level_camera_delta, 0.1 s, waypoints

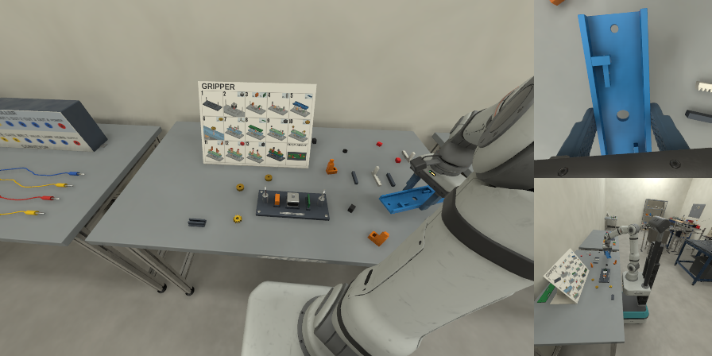R 437 446 341, 0 100 0, -24 0 97, 56. Base. Camera 524, 0 73 68, 100 0 0

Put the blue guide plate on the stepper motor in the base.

R448487503500505501488 B500500500
